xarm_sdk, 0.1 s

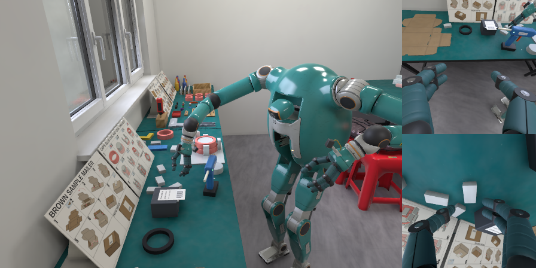R 619 -193 93, 40 7 -91, -21 98 -2, 49, tips 0 -34 145, 12 32 146, -12 33 146. L 394 371 268, 64 -45 -63, -57 -82 0, 82, tips 0 50 146, 12 -49 147, -12 -49 147. Base. Camera 1072 859 761, -45 -80 -39, -86 50 -4
right.set_servo_cartesian([618.9, -192.7, 93.1, -178.9, 23.8, -167.7])
right.set_gripper_position(333)
right.move_thumb(0.0, -34.2, 145.3)
right.move_index(11.5, 32.2, 146.0)
right.move_middle(-11.5, 32.6, 146.4)
left.set_servo_cartesian([394.3, 370.7, 268.4, 179.5, -51.1, -34.7])
left.set_gripper_position(555)
left.move_thumb(0.0, 50.2, 145.9)
left.move_index(11.5, -49.2, 146.8)
left.move_middle(-11.5, -49.3, 146.6)
base.move(0.0, 0.0, 0.0)

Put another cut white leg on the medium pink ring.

right.set_servo_cartesian([619.1, -190.6, 77.6, -180.0, 23.5, -169.4])
right.set_gripper_position(335)
right.move_thumb(0.0, -34.4, 145.0)
right.move_index(11.5, 32.4, 146.1)
right.move_middle(-11.5, 32.8, 146.4)
left.set_servo_cartesian([394.4, 370.8, 268.3, 179.5, -51.2, -34.7])
left.set_gripper_position(557)
left.move_thumb(0.0, 49.8, 145.9)
left.move_index(11.5, -49.5, 146.8)
left.move_middle(-11.5, -49.6, 146.5)
base.move(0.0, 0.1, 0.0)
